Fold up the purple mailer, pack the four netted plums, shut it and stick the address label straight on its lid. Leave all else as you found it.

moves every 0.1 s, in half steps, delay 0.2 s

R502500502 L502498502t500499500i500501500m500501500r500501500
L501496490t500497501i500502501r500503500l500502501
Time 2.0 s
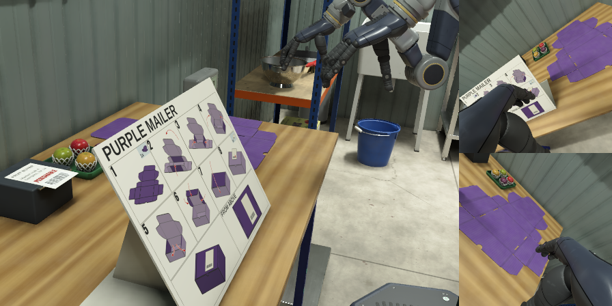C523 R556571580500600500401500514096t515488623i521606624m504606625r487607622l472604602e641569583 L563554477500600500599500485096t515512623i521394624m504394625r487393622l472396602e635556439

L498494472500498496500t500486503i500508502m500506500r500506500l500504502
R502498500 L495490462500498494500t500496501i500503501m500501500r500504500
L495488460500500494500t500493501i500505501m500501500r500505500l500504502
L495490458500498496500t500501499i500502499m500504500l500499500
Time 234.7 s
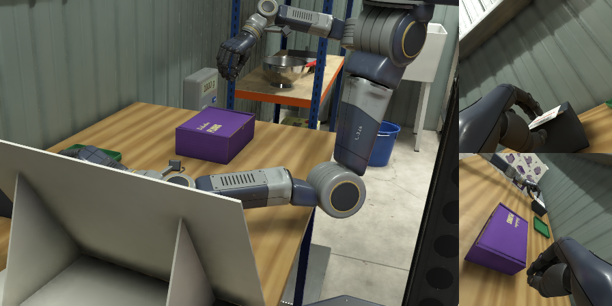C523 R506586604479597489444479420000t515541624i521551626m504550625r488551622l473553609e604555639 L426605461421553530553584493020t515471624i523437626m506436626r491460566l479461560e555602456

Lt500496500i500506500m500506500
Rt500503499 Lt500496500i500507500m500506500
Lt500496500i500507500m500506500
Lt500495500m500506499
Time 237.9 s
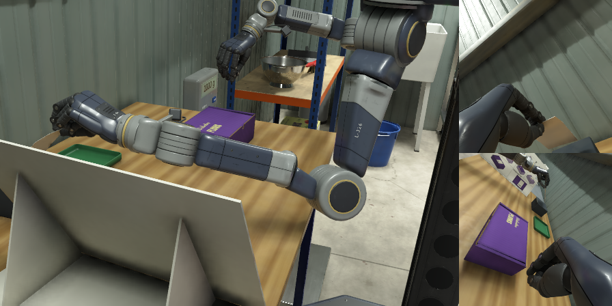C523 R506586604479597489444479420000t514542624i521551626m504550625r488551622l473553609e604555639 L426579460420552530553584493000t515461624i523452625m506449624r490458556l478458551e553599447

Le488506535
Le490504534
Le489502532
Le489500532
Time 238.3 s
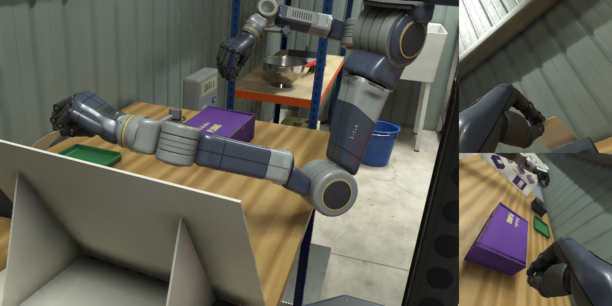C523 R506586605479597489444479420000t514542624i521551626m504550625r488551622l473553609e604555639 L426579461421553530553584493000t515461624i523452625m506449624r490458556l478458551e551601455

L502498499e487500533
Rt501502499 Le487500533
Le487498531
Le487496531
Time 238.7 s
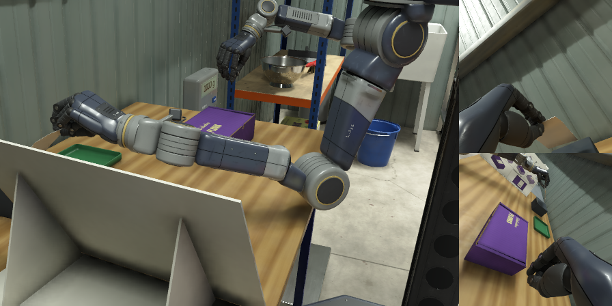C523 R506586604479597489444479420000t514542624i521551626m504550625r488551622l473553609e604555639 L426579461421552530553584493000t515461624i523452625m506449624r490458556l478458551e549601462

Le485496532
Le483494533
Le484492535
Le482490535
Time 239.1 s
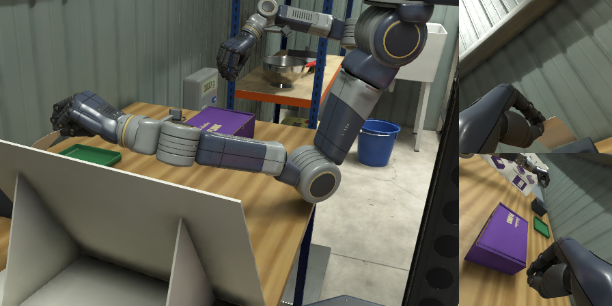C523 R506586604479597489444479420000t515541624i521551626m504550625r488551622l473553609e604555639 L426579461420552530553584493000t515461624i523452625m506449624r490458556l478458551e546600469

Le482490535
Le480488536
Le478484537
R499498498 L514498514t501487495i499503499m500503499r500499500
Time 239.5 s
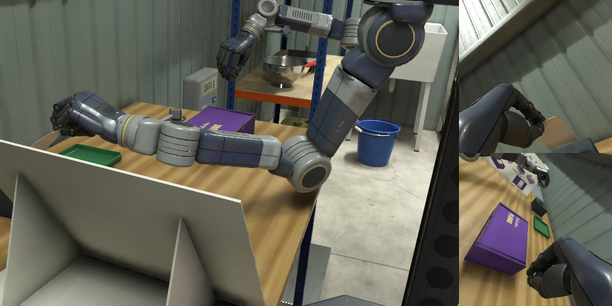C523 R506586605479597489444479420000t515541624i521551626m504550625r488551622l473553609e604555639 L426579461420552531553585493000t515461624i523452625m506449624r490458556l478458551e543599477

R493498494 L543496547
R490498491 L565496571500502500500
R489498494t501503499 L571494581
R487500494 L570496582500502500500
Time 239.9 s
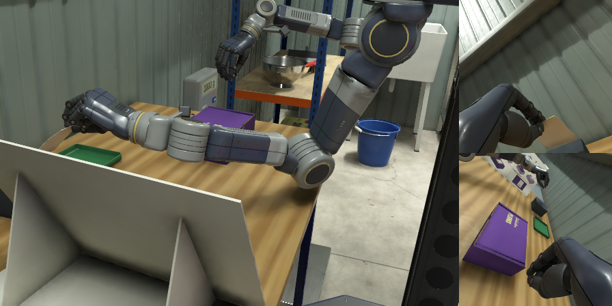C523 R505586604479597489444479420000t515541624i521551626m504550625r488551622l473553609e603555639 L432578468421553531553584493000t515461623i523451625m506448625r490457556l478458551e546599483

R486500493 L569498580m500505497
R487498490t501503499 L569498580500504500500
R488498492 L569496580
R488498492 L567496576
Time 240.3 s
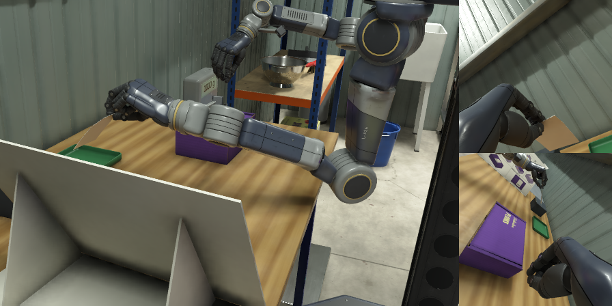C523 R502586603479597489444479420000t515541624i521551626m504550625r488551622l473553609e600555638 L447578486421553531553584492000t515461623i523451625m506448625r490457556l478458551e568605478

R488498492 L563496570502502499500
R489498494 L557496566
R489500494 L552496561500502500500
R491500493 L552496559500502500500
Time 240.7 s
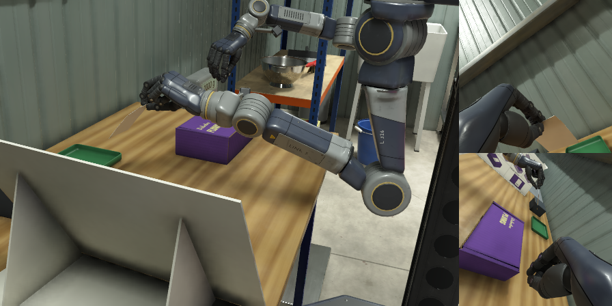C523 R499586601479597489444479420000t515541624i521551626m504550625r488551622l473553609e597554638 L461577502422553533553584491000t515461623i523451625m507448625r490457556l478458551e582605465

R491498495 L552498561
R491498495 L556498564
R491498493 L557498567500502500500
R488498492 L560500575
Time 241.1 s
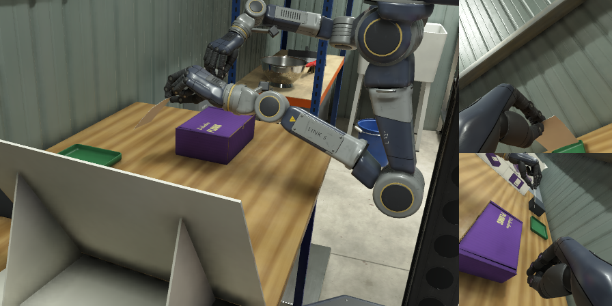C523 R496586600479597489444479420000t515541624i521551626m504550625r488551622l473553609e594554637 L473577516422553533553584490000t515461623i523451625m507448625r490457556l478458551e589603462

R486498493e485490500 L561502583
R487498490 L559506588503502501500e482506503
R488498492 L556510592e464508506
R488500492 L552512591
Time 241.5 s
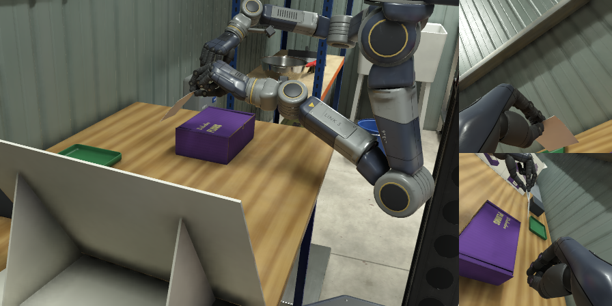C523 R493586599479597489444479420000t515541624i521551626m504550625r488551622l473553609e592553637 L486577534422553534553584490000t515461623i523451625m507448625r490457556l478458551e591603462

R485500491 L551512594
R485498491 L550514592
R488498492 L548516588
R493498494 L532510558
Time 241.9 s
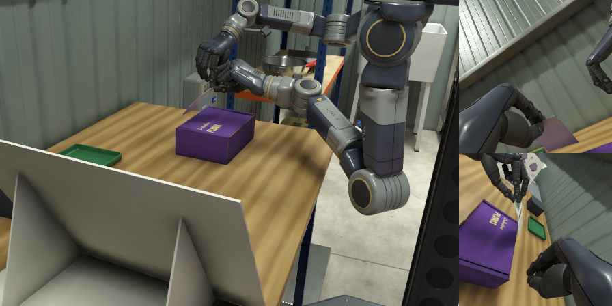C523 R491586597479597489444479420000t515541624i521551626m504550625r488551622l473553609e588552636 L495579552422552535553585490000t515461623i523451625m507448625r490457556l478458551e579605464

R499498496 L513502521
hold
hold
hold
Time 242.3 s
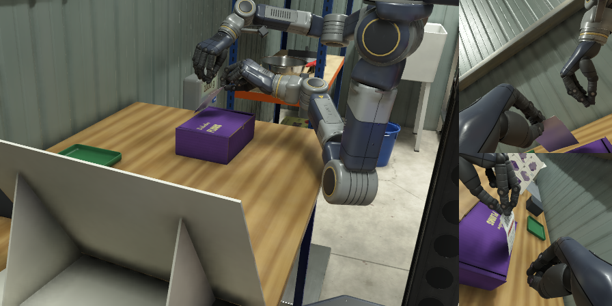C523 R489586597479597489444479420000t515541624i521551626m504550625r488551622l473553609e587552635 L502582565422552535553585490000t515461623i523451625m507448625r490457556l478458551e566605470

hold
L499500496
L499502496
hold
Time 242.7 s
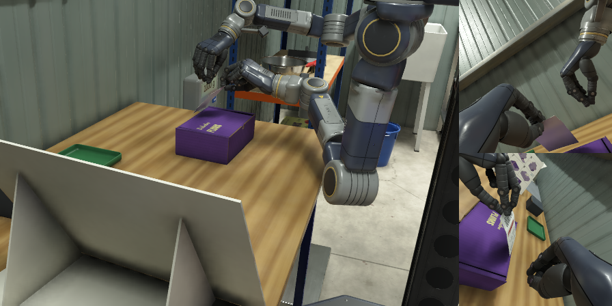C523 R489586597479597489444479420000t515541624i521551626m504550625r488551622l473553609e587552635 L502582565423553535553584490000t515461623i523451625m507448625r490457556l478458551e566605470

hold
L498500494507500497500
Rt500503499 L496504491513500495500
hold
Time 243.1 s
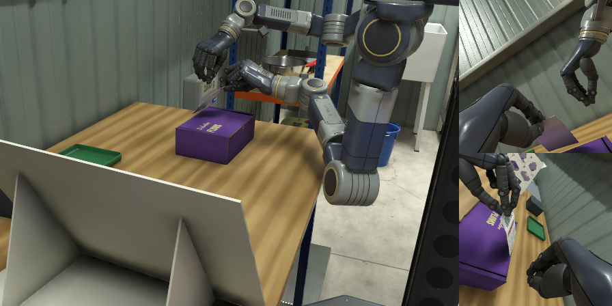C523 R489586597479597489444479420000t515541624i521551626m504550625r488551622l473553609e587552635 L502582565423553536553584491000t515461623i523451625m507448625r490457556l478458551e567605470

L500500496
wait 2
Lt502488496m499505498
hold
L503498497
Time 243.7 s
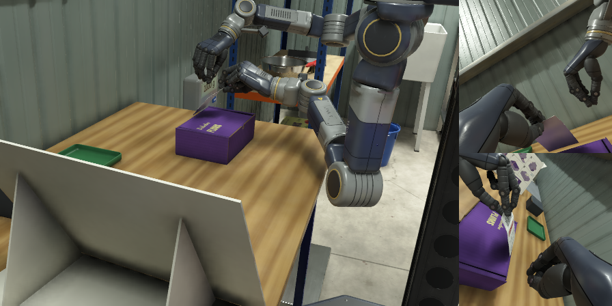C523 R489586597479597489444479420000t514541624i521551626m504550625r488551622l473553609e587552635 L501583564424552538555584495000t515461623i523451625m507448625r490457556l478458551e568605469

hold
hold
hold
R506502483 L506510498502500499500
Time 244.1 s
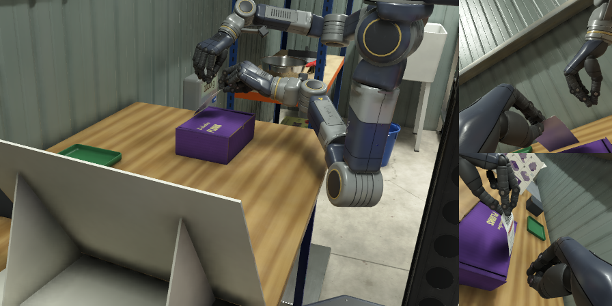C523 R489586597479597489444479420000t514541624i521551626m504550625r488551622l473553609e587552635 L501583564424552538555584495000t515460623i523451625m506448625r490457556l478458551e568605469

R511504468 L512520497
R512506461t501503499 L517526495
R512506461 L522528491
R512506461 L523530488
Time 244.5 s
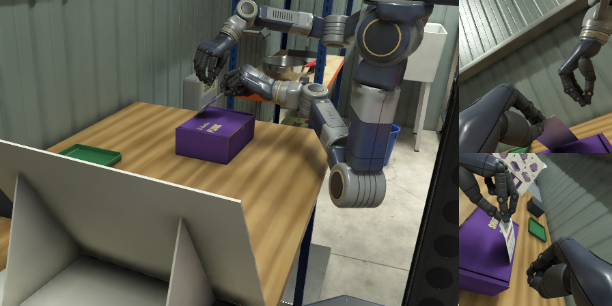C523 R490587592479597489444479420000t514541624i521551626m504550625r488551622l473553609e587553635 L503586564424552538555583495000t515460623i523451625m506448625r490457556l478458551e569605468

R511504463e498496501 L522532489
R511504463 L518532491
R513506462 L517534493
R512506461 L513536495
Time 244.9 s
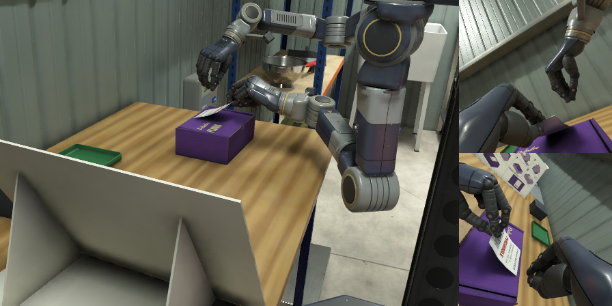C523 R492589585479597489444479420000t515541624i521551626m504550625r488551622l473553609e588554635 L507593562424552538555583495000t515460623i523451625m506448625r490457556l478458551e575605465

R509504464 L510534494
R508502477 L507520495
L503506497
hold
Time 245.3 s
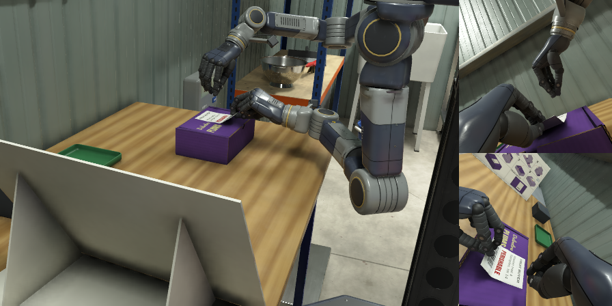C523 R494590577479597489444479420000t515541624i521551626m504550625r488551622l473553609e588554635 L510600561424552538555583495000t515461623i523451625m506448625r490457556l478458551e578605463

hold
R487528473
R476556451e463520478
R482556460
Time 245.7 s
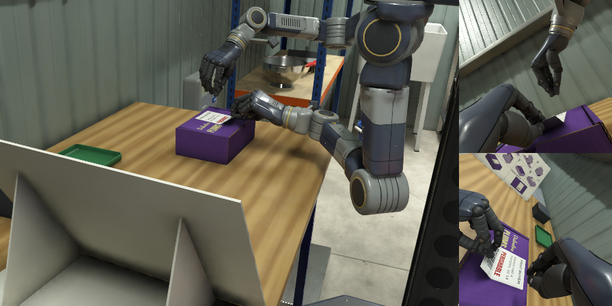C523 R494591577479597489444479420000t515541624i521551626m504550625r488551622l473553609e588554635 L510600561424552538555583495000t515460623i523451625m506448625r490457556l478458551e579605463

R493542483500500500500
R500530496
R503520497
R509498496t501508497i499494497m500498499
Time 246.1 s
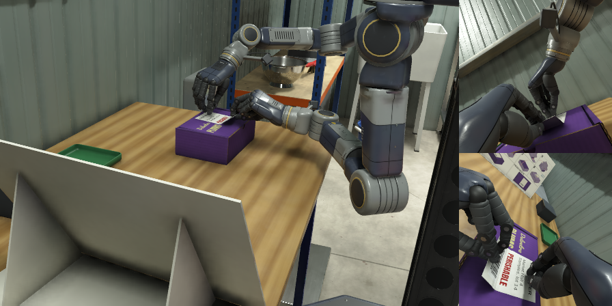C523 R491602570480597489444479420000t515542624i521551626m504550625r488551622l473553609e583559631 L510600561424552538555583495000t515461623i523451625m506448625r490457556l478458551e579605463

R517484495t503522490i499486494m501494497
R526482490t504526486i499484492m501492496
R532494487t503517492i498489495m501495498e517492510
R522508489t502506497i499494498m500498499e510498504
